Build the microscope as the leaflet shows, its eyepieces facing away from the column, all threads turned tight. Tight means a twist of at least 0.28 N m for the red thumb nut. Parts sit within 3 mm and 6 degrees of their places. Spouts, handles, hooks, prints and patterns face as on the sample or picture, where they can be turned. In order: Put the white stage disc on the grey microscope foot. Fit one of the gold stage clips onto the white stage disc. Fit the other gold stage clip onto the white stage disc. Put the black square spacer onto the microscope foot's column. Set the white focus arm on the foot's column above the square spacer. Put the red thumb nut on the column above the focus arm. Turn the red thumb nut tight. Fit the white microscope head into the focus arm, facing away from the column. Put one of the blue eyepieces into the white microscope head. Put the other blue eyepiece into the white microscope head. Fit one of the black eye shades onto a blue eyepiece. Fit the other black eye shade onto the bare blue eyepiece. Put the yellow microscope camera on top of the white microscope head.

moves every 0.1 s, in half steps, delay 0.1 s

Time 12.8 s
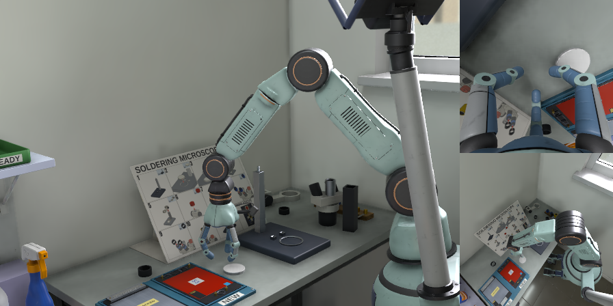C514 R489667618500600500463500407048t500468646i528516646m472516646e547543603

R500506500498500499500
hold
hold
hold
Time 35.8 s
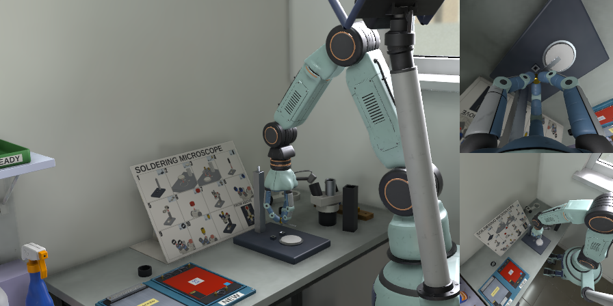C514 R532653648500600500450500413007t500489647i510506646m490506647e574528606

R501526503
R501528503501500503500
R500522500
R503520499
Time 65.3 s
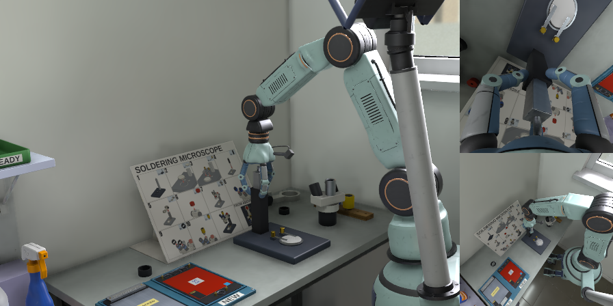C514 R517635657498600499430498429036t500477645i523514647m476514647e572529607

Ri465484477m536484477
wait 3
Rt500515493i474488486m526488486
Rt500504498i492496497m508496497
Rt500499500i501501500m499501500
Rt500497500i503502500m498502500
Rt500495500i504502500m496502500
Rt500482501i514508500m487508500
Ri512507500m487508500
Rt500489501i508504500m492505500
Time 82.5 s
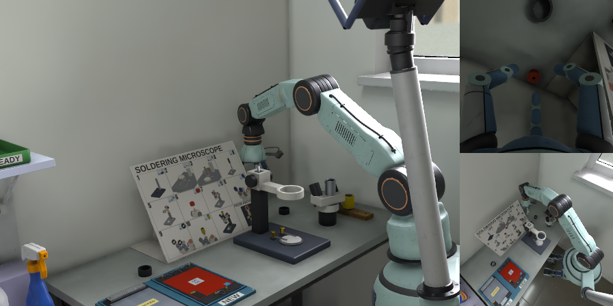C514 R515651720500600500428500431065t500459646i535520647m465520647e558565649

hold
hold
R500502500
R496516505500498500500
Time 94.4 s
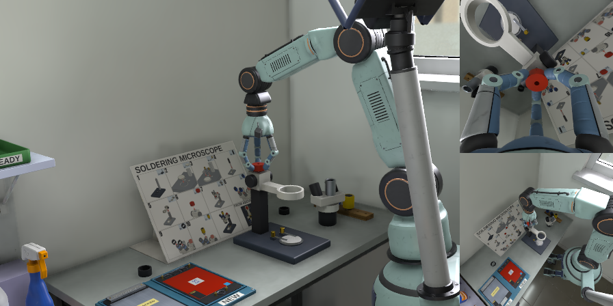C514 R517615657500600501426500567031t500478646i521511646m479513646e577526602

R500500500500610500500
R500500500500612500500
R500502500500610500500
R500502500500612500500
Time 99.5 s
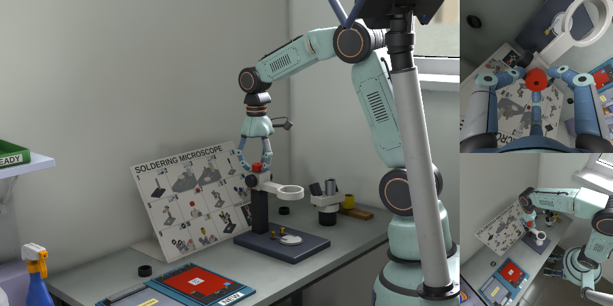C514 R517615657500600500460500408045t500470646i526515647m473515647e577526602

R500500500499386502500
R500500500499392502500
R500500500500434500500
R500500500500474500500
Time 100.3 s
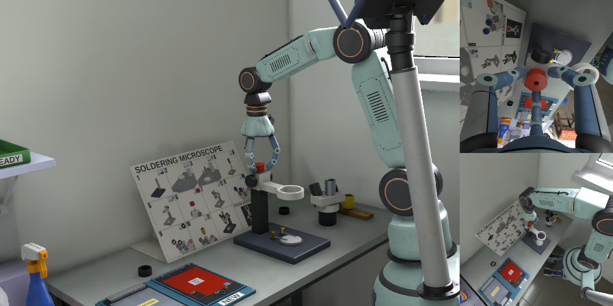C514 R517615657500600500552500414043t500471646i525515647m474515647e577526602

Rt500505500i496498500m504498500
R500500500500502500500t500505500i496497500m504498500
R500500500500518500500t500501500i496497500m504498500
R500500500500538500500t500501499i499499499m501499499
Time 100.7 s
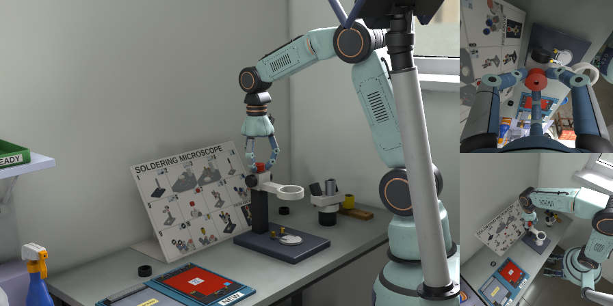C514 R517615657500600500547500412035t500475647i522512647m478513647e577526602

R500500500501568498500t500509496i489494495m511493495
R500500500501592498500t500518492i479489489m520488489
R500500500500604500500t500523489i473486484m526484484
R500500500500608500500t500521490m525485485
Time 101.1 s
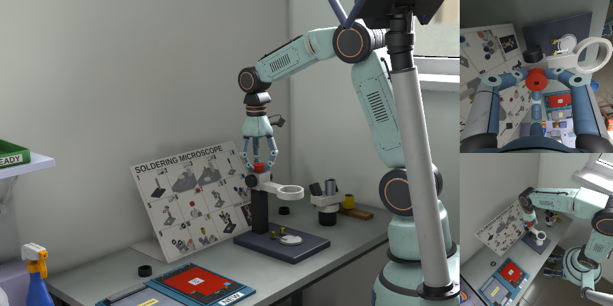C514 R517615657500600500488500401031t500477646i520512646m479512646e577526602

R500498500500608500500
R500498500500606500500m525485485
R500498500500608500500
R500498500501608498500
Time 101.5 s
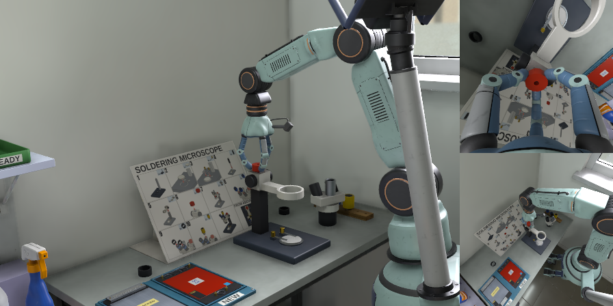C514 R517615657500600500420500441031t500477646i520512646m479512646e577526602

R500498500501606498500
R500498500500608500500
R500498500502608501500
R499498502500606500500
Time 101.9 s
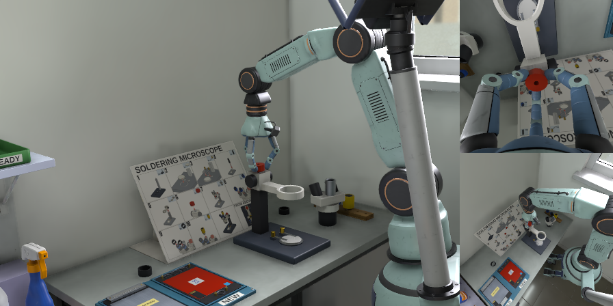C514 R517615657500600500401500516031t500477646i520512646m479512646e577526602

R499498502500606500500
R499498502500606500500
R500498500500606500500
R500498500500608500500
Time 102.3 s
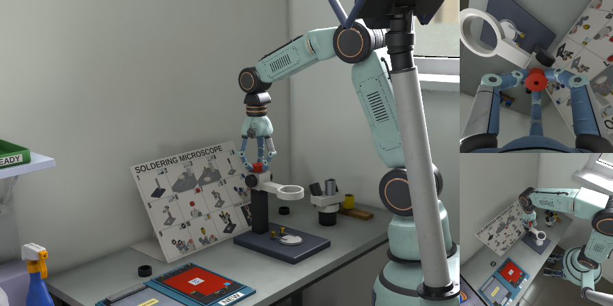C514 R517615657500600500442500581031t500477646i520512646m479512646e577526602

R500498500501606498500
R500498500501606498500
R502498501500608500500
R502498501502606501500
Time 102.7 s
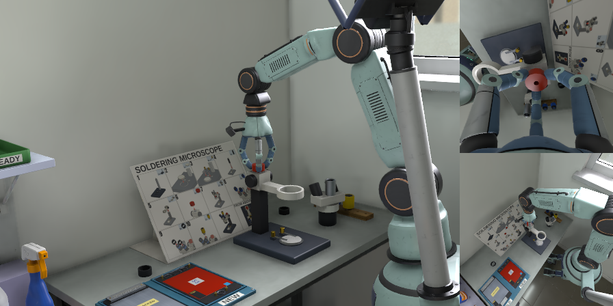C514 R517615657501600500508500600031t500477646i520512646m479512646e577526602

R502498501502606501500
R500498500500608500500
R500498500500608500500
R502498501500606500500
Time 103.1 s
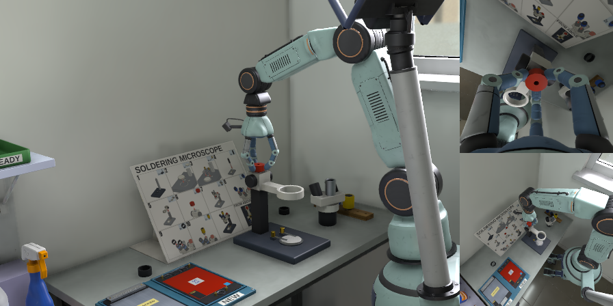C514 R517615657500600500583500556031t500477646i520512646m479512646e577526602

R502498501500606500500
R500498500500606500500
R500498500501608498500
R500498500501600498500
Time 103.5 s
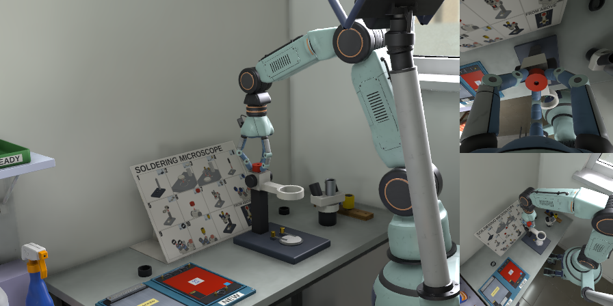C514 R517615657500600500598500480031t500477646i520512646m479512646e577526602

R500498500500562500500
hold
hold
R500498500500500500500
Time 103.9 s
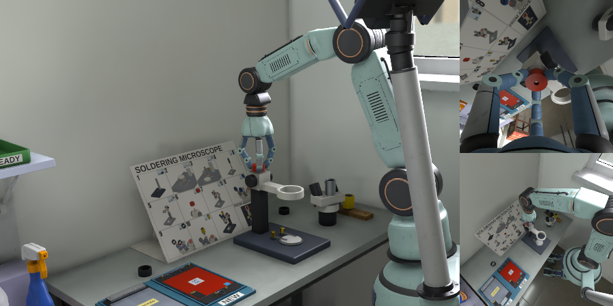C514 R517615657500600500589500454033t500476646i521512646m479512646e577526602

Rt500515494i481488490m519488490
Rt500505498i493496497m507496497
Rt500499500i501501500m499500500
Rt500497500i503502500m498502500
Rt500496500i503502500m497502500
hold
Ri502501500
Rt500498500i502501500m498501500
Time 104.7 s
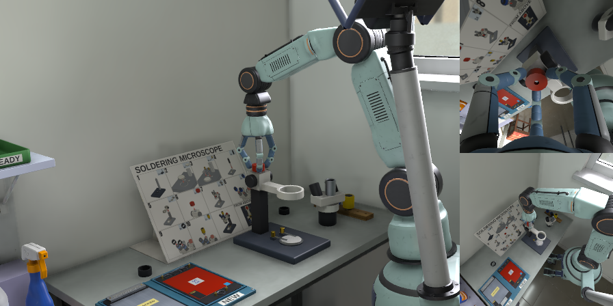C514 R517615657500600500589500455040t500472646i524514646m475514646e577526602

R500500500500496500500i502501500
R500500500500482500500
R500500500500460500500t500499500
R500500500500428500500
R500500500500400500500
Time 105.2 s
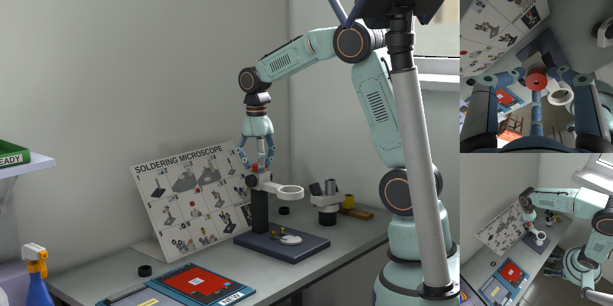C514 R517615657500600500597500475044t500470646i526515646m474515646e577526602

R500500500500388500500
R500500500500384500500
R500498500500386500500
R500498500500386500500
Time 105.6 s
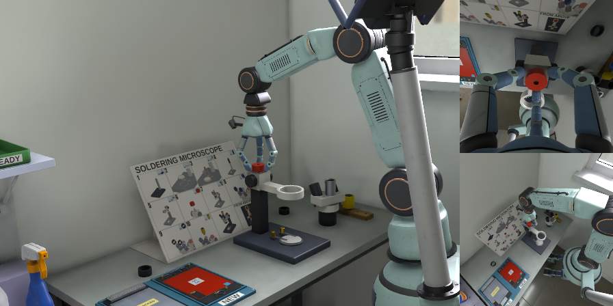C514 R517615657500600501584499554044t500470646i526515646m474515646e577526602

R500500500498384499500
R500500500498384499500
R500500500499388502500
R502500501499388502500
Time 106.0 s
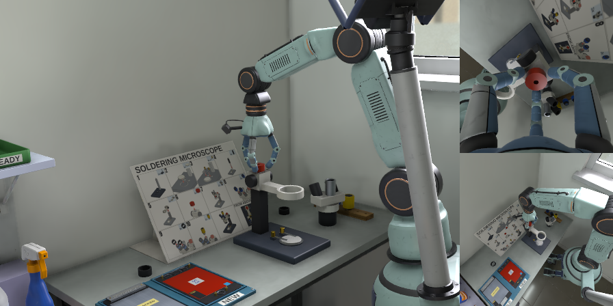C514 R517615657500600500514500599044t500470646i526515646m474515646e577526602

R502500501500384500500
R500500500500384500500
R498500499500386500500
R500500500500388500500
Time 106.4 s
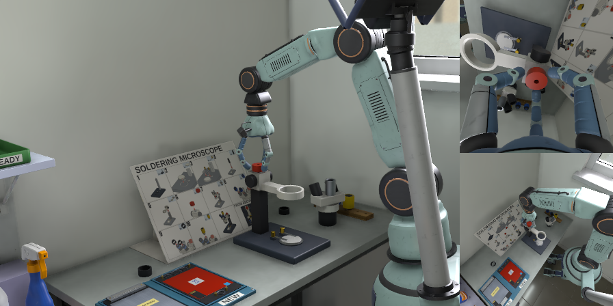C514 R517615657500600500434500575044t500470646i526515646m474515646e577526602

R500500500500386500500
R500500500500384500500
R500500500500384500500
R500500500500386500500
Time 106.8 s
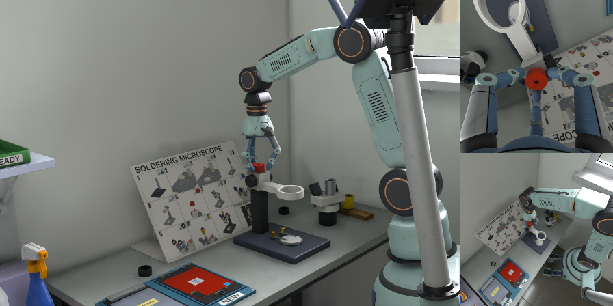C514 R517615657500600500400500501044t500470646i526515646m474515646e577526602

R500500500500384500500
R500500500500384500500
R500500500500384500500
R500500500500384500500
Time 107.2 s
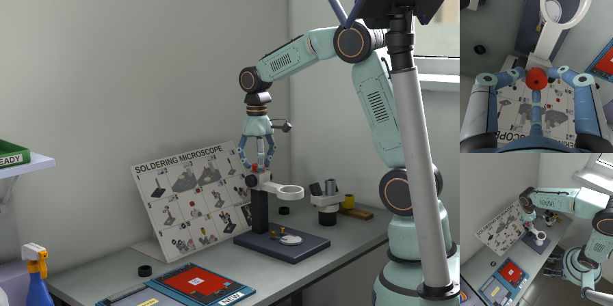C514 R517615657500600500426500432044t500470646i526515646m474515646e577526602

R500500500500386500500
R500500500500386500500
R500500500500384500500
R500500500500392500500
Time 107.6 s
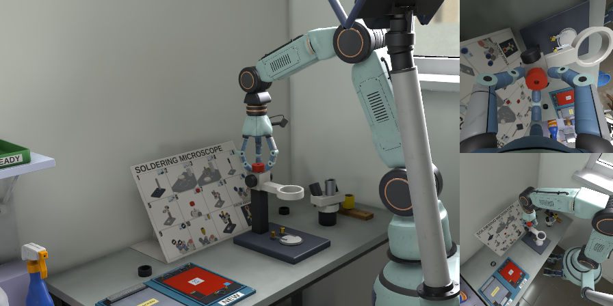C514 R517615657500600500513500401044t500470646i526515646m474515646e577526602

R500500500500432500500
R500500500500474500500
hold
hold
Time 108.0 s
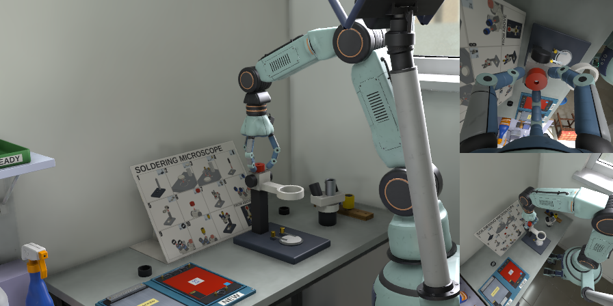C514 R517615657500600500552500415044t500470646i526515646m474515646e577526602

Rt500504500i496498500m504498500
R501502498
Rt500504500i496497500m504498500
R500500500499502502500t500504500i496497500m504498500
R500500500499518502500t500499500m504498500
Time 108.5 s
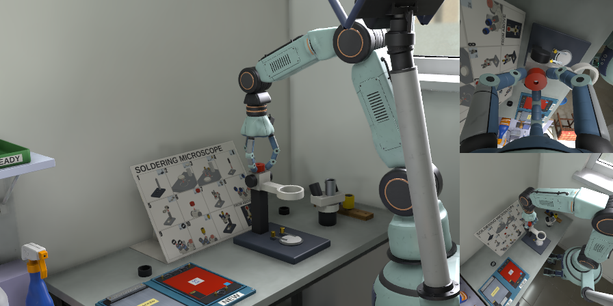C514 R517615657500600500552500414036t500474646i522513646m478513646e577526602

R500500500500538500500t500501500i499499500m500499500
R500500500501568498500t500508497i490494495m510493495
R499500502500592500500t500517493i480490489m519488489
R499500502500604500500t500522490i474486484m526484484
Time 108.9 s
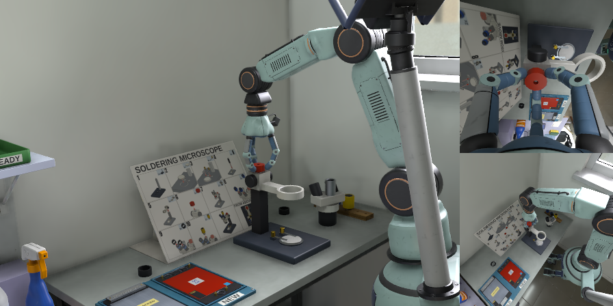C514 R517615657500600500517500401033t500475646i521511646m479513646e577526602

R500500500500608500500m525484485
R500500500500608500500
R500498500500608500500m524484485
R500498500501606498500
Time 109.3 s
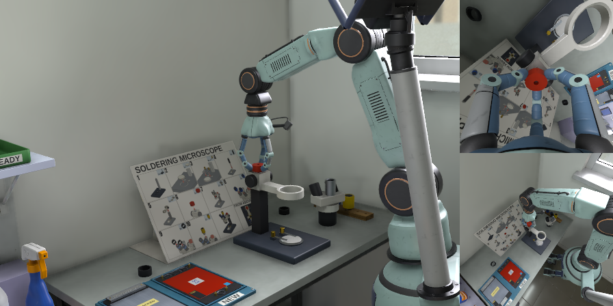C514 R517615657499600500450500413031t500476646i520512646m480513646e577526602

R500498500500608500500
R500498500500608500500
R500498500498606499500
R500500500498606499500
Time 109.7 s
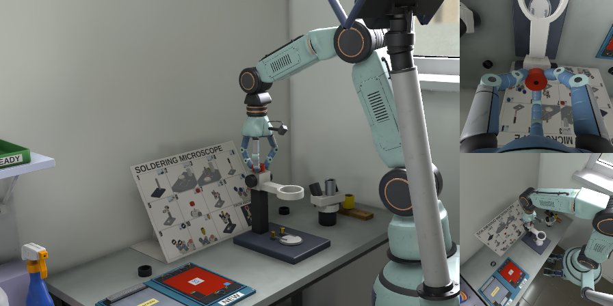C514 R517615657500600501401500485031t500476646i520512646m480512646e577526602

R502498501500606500500
R502498501500608500500
R500498500500606500500
R500498500500606500500
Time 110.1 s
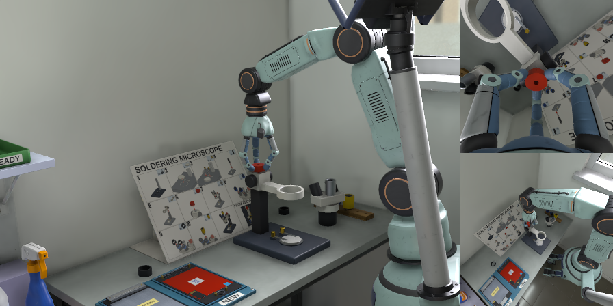C514 R517615657500600500420500561031t500476646i520512646m480512646e577526602

R502498501500606500500
R502498501500608500500i475487486m524484485
R500498500500606500500
R500498500500606500500
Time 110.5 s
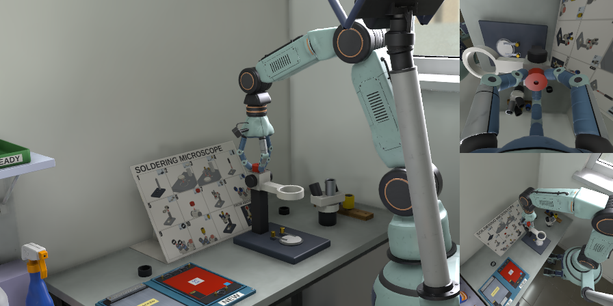C514 R517615657500600500487500599031t500476646i520512646m480512646e577526602

R502498501500608500500
R503498499500608500500
R501498498500608500500
R501498498500608500500
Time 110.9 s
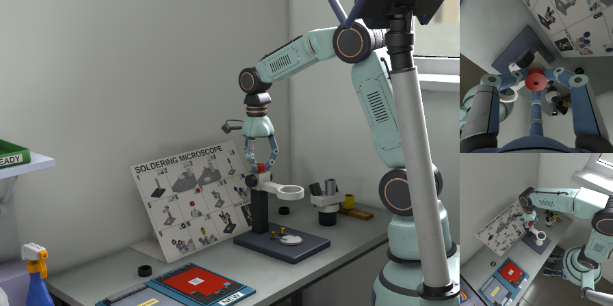C514 R517615657500600500562500579031t500476646i520512646m480512646e577526602

R501498498500606500500
R501498498500608500500
R501498498500606500500
R501498498500606500500
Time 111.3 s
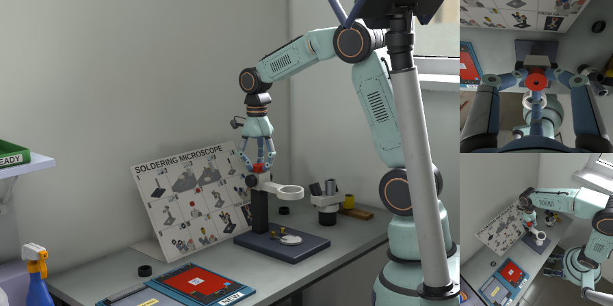C514 R517616657500600500599500512031t500476646i520512646m480512646e577526602

R500498500500602500500
R500498500500564500500
R500498500500524500500
hold
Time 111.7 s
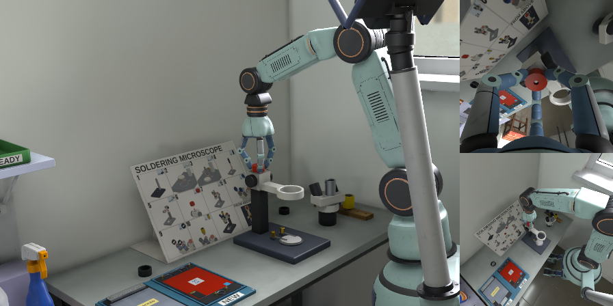C514 R517616657499600500589501455031t500476646i520512646m480512646e577526602

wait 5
R498496499
hold
hold
Rt500510496i487493494m513492494
Rt500499500i499500500m501500500
Rt500498500i502501500m498501500
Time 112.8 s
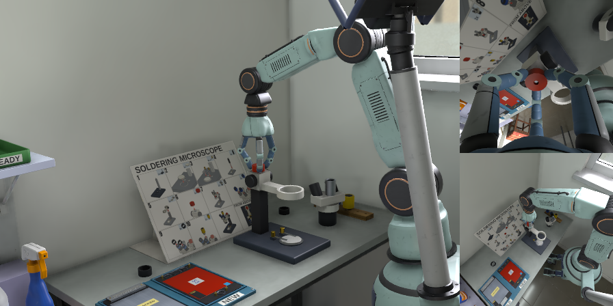C514 R517615657500600500589501455032t500476646i520512646m479512646e577526602

Rt500496500i503502500m497502500
hold
hold
hold
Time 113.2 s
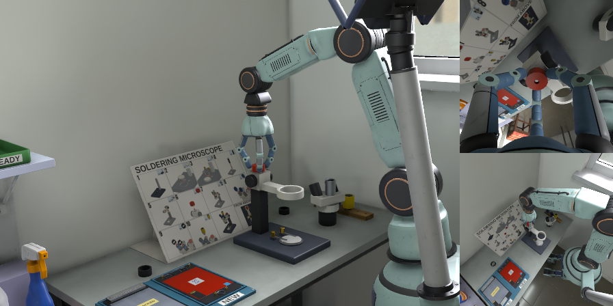C514 R517615657499600500589501455039t500472646i523514646m477514646e577526602

Rt500499500i502500500m498500500
R502500501500490500500
R502500501500472500500t500499500i502501500m498501500
R500500500500444500500t500499500
R500500500500412500500i501501500
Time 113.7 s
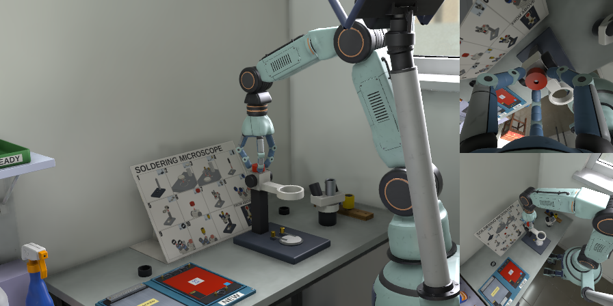C514 R517615657499600500595501469043t500471646i525515646m474515646e577526602

R500500500500394500500
R500500500500386500500
R500500500500384500500
R500500500500384500500
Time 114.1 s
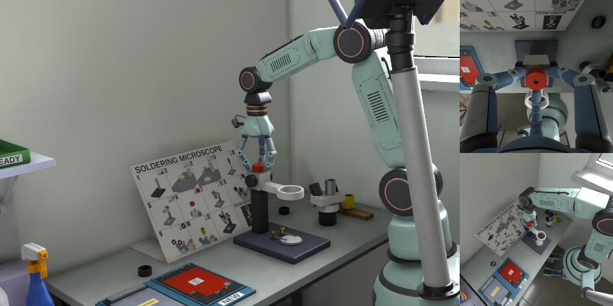C514 R517615657500600500589500545044t500470646i526516646m474515646e577526602

R500498500500386500500
R500498500500386500500
R500500500500386500500
R500500500500384500500
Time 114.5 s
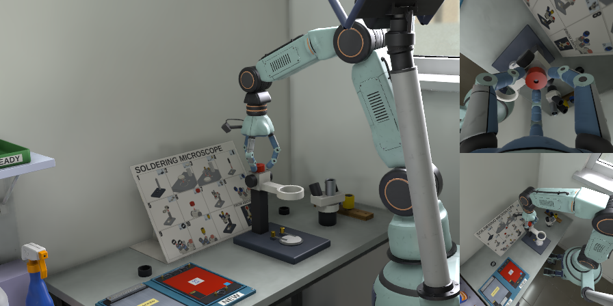C514 R517615657500600500525500597045t500470646i526516646m474515646e577526602

R500500500500384500500
R500500500499386502500
R500500500499384502500
R500500500500386500500
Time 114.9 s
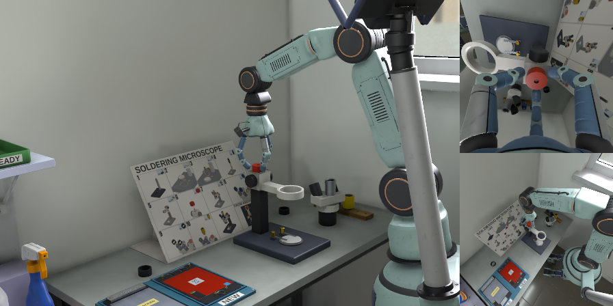C514 R517615657499600500442500582045t500470646i526516646m474515646e578526602

R500500500500386500500
R500500500500386500500
R500500500500384500500
R500500500500388500500
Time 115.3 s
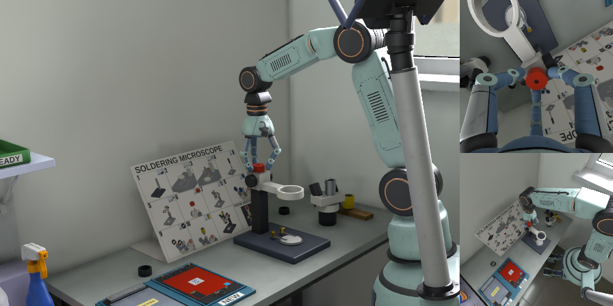C514 R517615657500600500401500511045t500470646i526516646m474515646e577526602

R500500500500386500500
R500500500502384501500
R500500500502384501500
R500500500500384500500
